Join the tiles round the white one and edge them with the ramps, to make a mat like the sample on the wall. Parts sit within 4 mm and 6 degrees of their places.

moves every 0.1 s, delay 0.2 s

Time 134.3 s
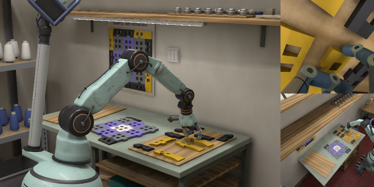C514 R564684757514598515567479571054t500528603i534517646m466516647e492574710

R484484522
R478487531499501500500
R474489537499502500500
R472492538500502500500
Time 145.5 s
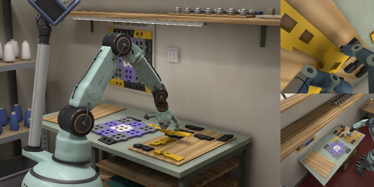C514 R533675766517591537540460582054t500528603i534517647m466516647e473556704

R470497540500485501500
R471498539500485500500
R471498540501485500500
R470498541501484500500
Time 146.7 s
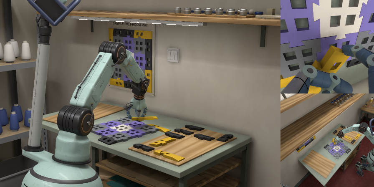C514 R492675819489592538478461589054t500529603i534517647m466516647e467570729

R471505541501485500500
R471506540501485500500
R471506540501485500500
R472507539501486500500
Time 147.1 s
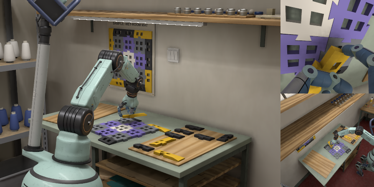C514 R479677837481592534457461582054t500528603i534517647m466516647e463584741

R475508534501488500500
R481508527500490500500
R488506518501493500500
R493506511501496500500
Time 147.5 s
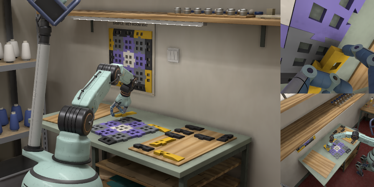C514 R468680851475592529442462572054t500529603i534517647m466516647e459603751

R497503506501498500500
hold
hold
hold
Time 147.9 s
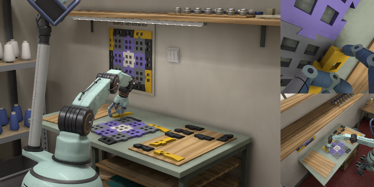C514 R466682854474592528439461569054t500529603i534517647m466516647e458610754

R496502502502499501500
R492505504502497502500
R492504504502497501500
R495504503
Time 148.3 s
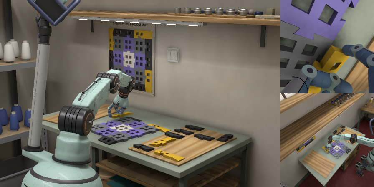C514 R464683855472591529438459567054t500528603i534517647m466516647e458611754

R498504501
R500506500
R500507500
R500507500
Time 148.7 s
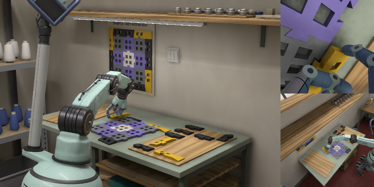C514 R462685856471591530438458566054t500529603i534517647m466516647e458612754

R500506500
R500505500
R501505500
R501504500
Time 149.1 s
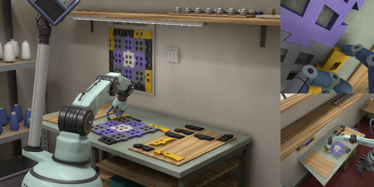C514 R462688856471591530438458566054t500528603i534517647m466516647e458613755

R500502500
hold
hold
hold
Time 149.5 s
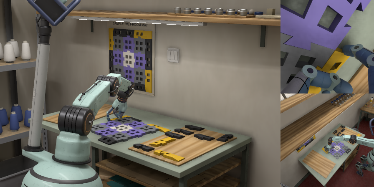C514 R462689856471591530438458566054t500529603i534517647m466516647e458614755

Ri508504500m491505500
Ri513508500m485509500
Ri516509499m484509499
Ri509506499m490506499
Ri499500500m497503499
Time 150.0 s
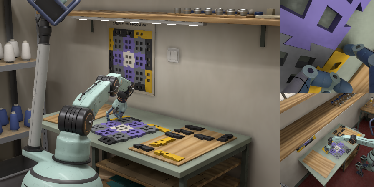C514 R462689856471591530438458566066t500529603i542522648m458521647e458614755

Ri494497500m503500500
Ri494497500m508496500
R500501500i496498500m507496500
Rm504498500
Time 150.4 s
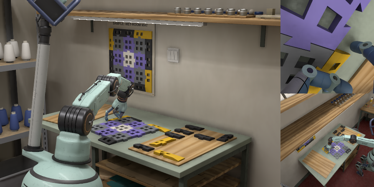C514 R463689856471591530438458566071t500528603i544524647m454525647e458614755

Ri498500500m501500500
Ri499501500m500501500
hold
R500499500
R500495500
R501490500
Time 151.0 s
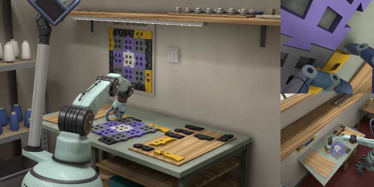C514 R463689856471591530438458566065t500529603i541523647m460522647e458614755

R502486497
R505484492
R509484483499499500500
R514485474
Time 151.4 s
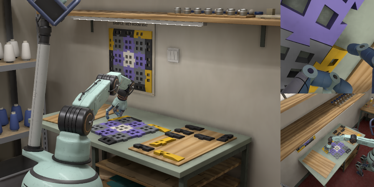C514 R463685855471591530438458566065t500529603i541523647m460523647e458608753

R519486465498500499500
R522487459498500498500
R524489457498500498500
R524491456497500498500
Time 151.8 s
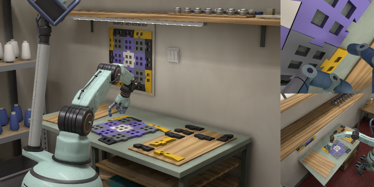C514 R470678843472592529437460567065t500528603i541523647m460523647e462590745

R524493456497499498500
R524493456497499498500
R524494457497500498500
R524496457
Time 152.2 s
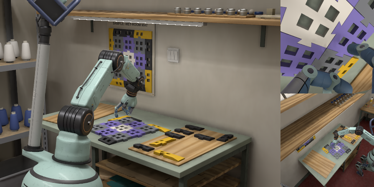C514 R481674823475593526436463567065t500529603i541523647m460523647e466575733

R524497456497500499500
R525497455497499498500
R524498456497499498500
R524498457497500498500
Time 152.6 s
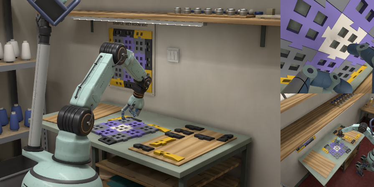C514 R492672804477594524435467569065t500528603i541523647m460523647e469566723

R524499457
R524500457498500498500
R524501456497500498500
R524501456497500498500
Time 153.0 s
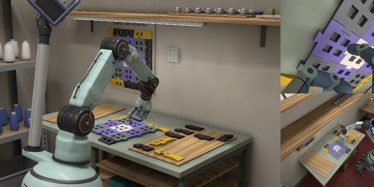C514 R502672784479595521434470569065t500529603i541523647m460523647e471561714

R524502457497499498500
R524503457498499498500
R524504457498500498500
R524504458497500498500
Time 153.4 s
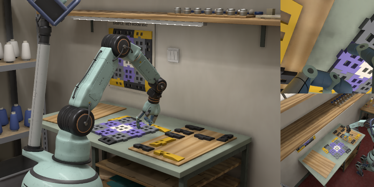C514 R513672765482597518433474570065t500528603i541523647m460523647e474557706

R520505465
R515507472498500499500
R510507481
R506506489499500499500
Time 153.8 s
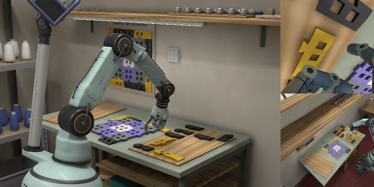C514 R523674748484597516433477570065t500529603i541523647m460523647e477557701

R503503495
hold
hold
hold
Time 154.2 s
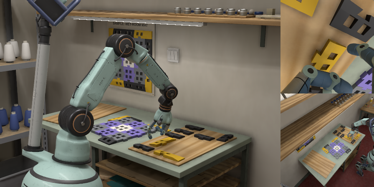C514 R525677743485598515432479570065t500529603i541523647m460523647e478557701

R500506502
R500512503499501500500
R501513503
R501511503500501499500
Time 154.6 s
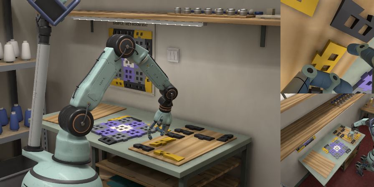C514 R525679744485598514433479571065t500528603i541523647m460523647e479558702

R500510502
R499511500
R500510500
R500507500
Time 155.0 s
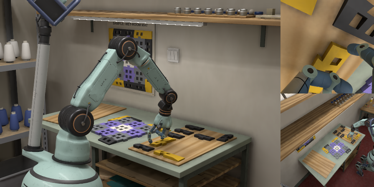C514 R525684744486598514433480572065t500529603i541523647m460523647e481561703

R500503500m499501500
hold
hold
Ri490495500m509495500
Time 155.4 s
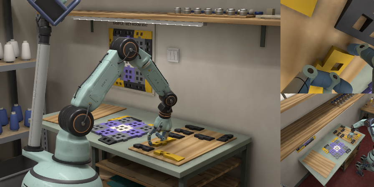C514 R525686744486598514433480572065t500528603i541523647m460523647e482562704

hold
hold
Ri493496499m506496500
Ri490495498m510495499
Ri487495497m514494498
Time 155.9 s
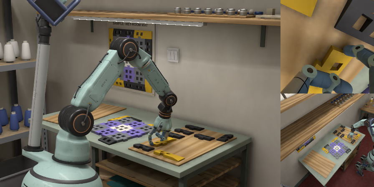C514 R525686744486598514433480572056t500529603i535519647m465519647e482561704

R500501500i484495496m518495497
Ri482497495m520496496
Ri479499495m522497495
hold
hold
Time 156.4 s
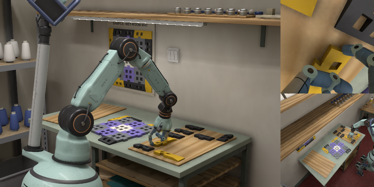C514 R525686744486598515433480572054t500529603i535517647m466517647e482561704

hold
R500496500
R499490500
R497485502500499500500
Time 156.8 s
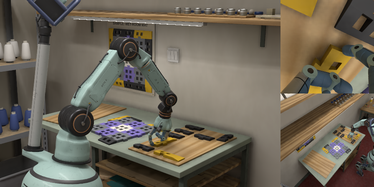C514 R525685744486598515433480572054t500528603i534517647m466517647e482561704

R493483504500497500500
R485484510500493500500
R477487515500489500500
R468489520500485500500
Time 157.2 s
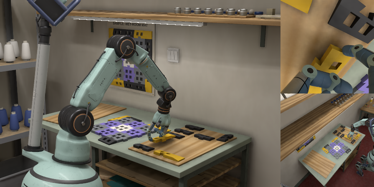C514 R522678747485598514429480568054t500529603i534518647m466517648e477558703

R463490524500483500500
R461492525500482500500
R461494524500482500500
R461496524500481500500
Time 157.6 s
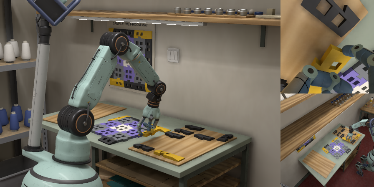C514 R506674757483598509415480548054t500528603i534518647m466517648e470555705

R460497525500481501500
R460497526500482501500
R459498526500481500500
R460500525501481500500
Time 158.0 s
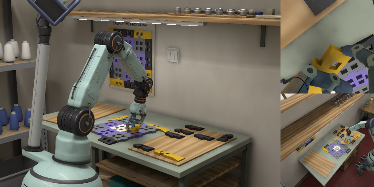C514 R488673767481598503404481522054t500529603i534518647m466517648e464554710

R460500526501482500500
R460501526500482500500
R460502525500481500500
R460503525501482501500
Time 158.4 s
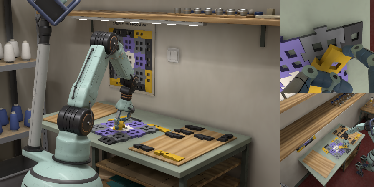C514 R470673779482598498402482494054t500529603i534518647m466517648e458556716

R460503526501482501500
R460504526500481500500
R460505525500482500500
R460507525501482501500
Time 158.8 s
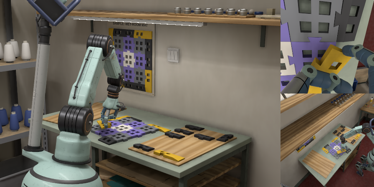C514 R453674790483598492408482466054t500528603i534518647m466517648e452561725

R462508524501482501500
R468508520501485500500
R475508516501488500500
R483508511501491500500
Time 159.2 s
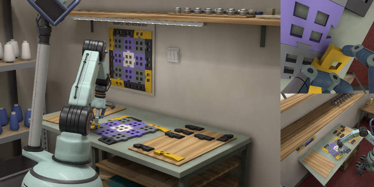C514 R436678800486598488420481444054t500529603i534518647m466517648e444568734

R490507506500495500500
R495504502500498501500
hold
hold
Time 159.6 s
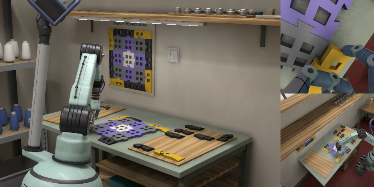C514 R431681803487598487425481436054t500528603i534518647m466517648e441572738

R501502500501500501500
R500504499501499502500
R500504498501499502500
R500503499
